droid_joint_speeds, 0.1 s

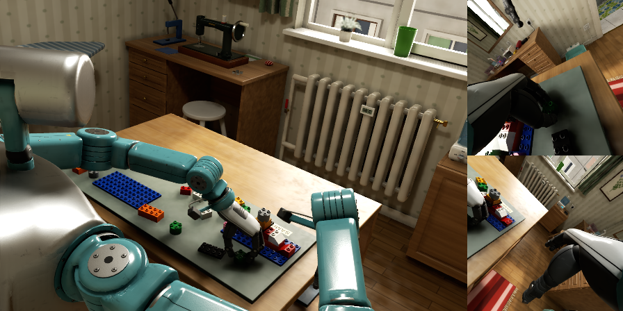R joints 116 87 -92 119 -103 70 -146, 480 -403 162, 0 0 -100, 100 0 0, 96, tips 15 -12 123, 21 106 124, 4 106 125. L joints 88 -3 -85 72 68 -55 14, 515 -169 34, 0 -1 -100, -45 89 -1, 27, tips 15 -26 125, 21 -68 126, 4 -67 126. Torso joints 234. Camera -209 -617 750, 73 50 -47, 61 -79 9

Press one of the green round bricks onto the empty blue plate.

[0.00, 0.00, 0.00, 0.00, 0.00, 0.00, 0.00, 0.00, 0.000, 0.000, 0.000, 0.000, 0.000, 0.000, 0.000, 0.000, 0.000, 0.00, 0.00, 0.00, 0.00, 0.00, 0.00, 0.00, 0.87, 0.009, -0.058, -0.007, 0.000, 0.030, -0.019, 0.000, -0.024, -0.008, 0.000]
